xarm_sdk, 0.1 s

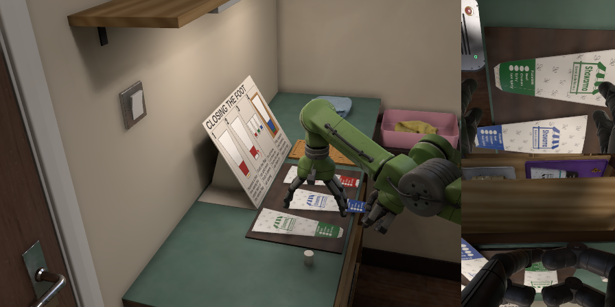R 398 -76 827, 50 0 -86, 0 100 0, 0, tips 0 0 147, 18 11 108, -18 11 108, -18 -11 109. L 532 -78 863, 0 0 -100, 100 0 0, 126, tips 18 74 146, 18 -74 146, -18 -74 146, -18 74 147. Base. Camera 344 958 1572, 33 -82 -46, -94 -34 -6
right.set_servo_cartesian([398.1, -76.5, 826.6, -179.9, 30.1, 179.9])
right.set_gripper_position(0)
right.move_thumb(-0.1, -0.2, 147.1)
right.move_index(18.4, 11.1, 108.1)
right.move_middle(-18.4, 11.1, 108.3)
right.move_ring(-18.4, -11.4, 108.8)
left.set_servo_cartesian([531.5, -77.6, 863.1, 179.9, 0.0, 89.9])
left.set_gripper_position(850)
left.move_thumb(18.3, 73.7, 146.2)
left.move_index(18.4, -74.4, 146.3)
left.move_middle(-18.4, -73.5, 146.4)
left.move_ring(-18.4, 73.8, 146.6)
base.move(0.0, 0.0, 0.0)

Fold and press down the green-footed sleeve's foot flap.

right.set_servo_cartesian([401.5, -76.4, 814.1, -179.9, 30.1, 179.9])
right.move_thumb(-0.1, 0.4, 146.5)
right.move_index(18.4, 11.0, 107.9)
right.move_middle(-18.4, 11.2, 108.5)
right.move_ring(-18.4, -10.9, 108.4)
left.set_servo_cartesian([539.3, -77.3, 840.9, 179.9, -0.1, 89.9])
left.move_thumb(18.0, 73.7, 146.3)
left.move_middle(-18.4, -73.6, 146.3)
left.move_ring(-18.4, 74.2, 147.0)
base.move(0.0, -0.3, 0.0)
